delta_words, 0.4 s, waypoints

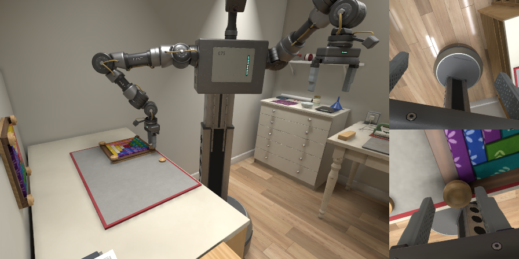R -232 498 1089, 0 100 0, -55 0 84, 52. L 432 93 665, 0 100 0, -99 0 -12, 110. Base. Camera 562, 1 35 94, 100 -3 0

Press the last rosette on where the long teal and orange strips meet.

R right 52 up 12 near 86 tipaway 0 L right 0 B500500500
